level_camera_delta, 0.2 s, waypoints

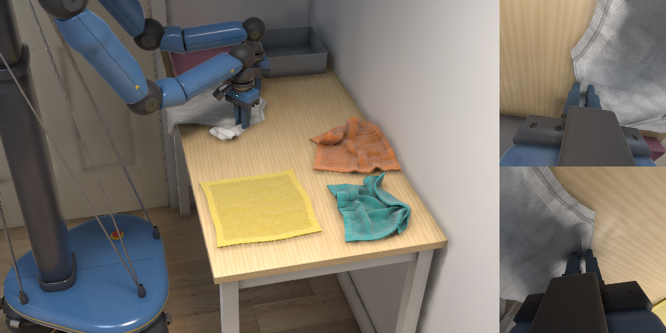R -25 1078 1676, 0 100 1, 77 0 -64, 15. L 9 1078 1857, 0 100 0, -98 0 -21, 15. Base. Camera 1093, 0 60 80, 100 0 0

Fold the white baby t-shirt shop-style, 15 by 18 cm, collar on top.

R501502500499500500498 L500502500500500500498 B500500500
